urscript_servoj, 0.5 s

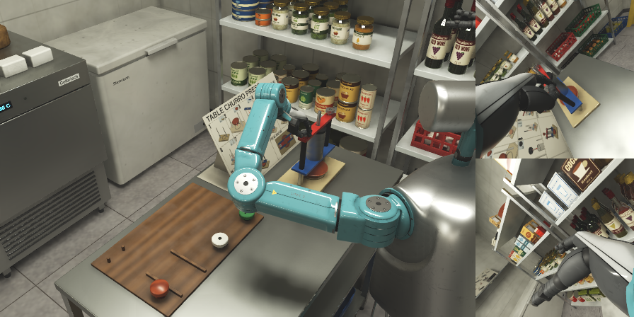R joints 93 43 -7 127 35 -106 120, 499 -317 547, 86 50 3, 50 -86 -2, 96, tips 15 -12 123, 21 106 124, 4 106 125. L joints 100 51 -59 97 104 -83 -18, 525 201 233, 0 0 -100, -40 92 -1, 0, tips 33 -78 95, 32 -110 121, 6 -41 64. Torso joints 210. Base. Camera -437 817 991, 74 -33 -59, -41 -91 0
servoj([1.6249, 0.7443, -0.1273, 2.2087, 0.6064, -1.8541, 2.0905]) # right
rq_move(0) # right
set_thumb([0.015, -0.012, 0.123]) # right
set_index([0.021, 0.106, 0.124]) # right
set_middle([0.004, 0.106, 0.125]) # right
servoj([1.7418, 0.8883, -1.0312, 1.6895, 1.8149, -1.4560, -0.3129]) # left
rq_move(255) # left
set_thumb([0.033, -0.078, 0.095]) # left
set_index([0.032, -0.110, 0.121]) # left
set_middle([0.006, -0.041, 0.064]) # left
set_torso([0.210])
set_base([0.000, 0.000, 0.0000])

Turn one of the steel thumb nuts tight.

servoj([1.6229, 0.7443, -0.1279, 2.2065, 0.6050, -1.8511, 2.0895]) # right
servoj([1.7408, 0.8872, -1.0295, 1.6364, 1.8109, -1.4711, -0.3534]) # left
set_thumb([0.033, -0.079, 0.094]) # left
set_index([0.027, -0.104, 0.123]) # left
set_base([0.000, 0.000, -0.0001])
